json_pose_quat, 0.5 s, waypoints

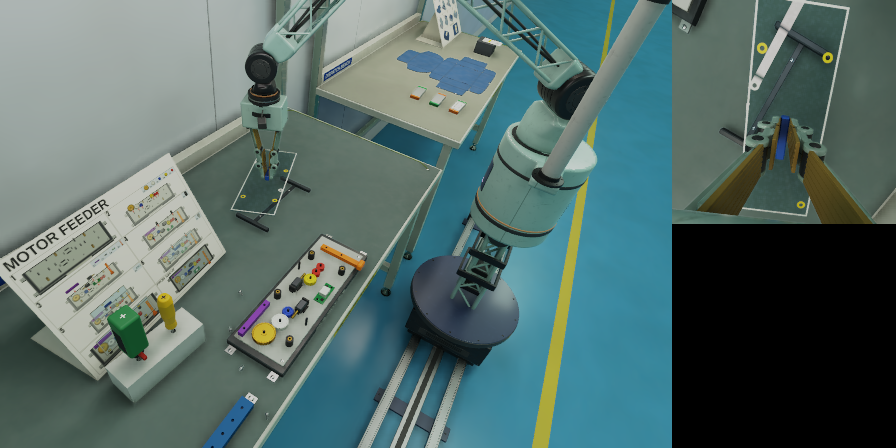R 747 503 896, -8 1 -100, 92 39 -7, 13. Base. Camera 113 1393 1705, 28 -68 -68, -86 -49 13
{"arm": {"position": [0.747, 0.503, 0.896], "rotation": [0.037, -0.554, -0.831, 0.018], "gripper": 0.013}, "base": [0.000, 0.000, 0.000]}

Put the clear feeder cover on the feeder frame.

{"arm": {"position": [0.679, 0.533, 0.908], "rotation": [0.037, -0.779, -0.626, 0.007], "gripper": 0.009}}
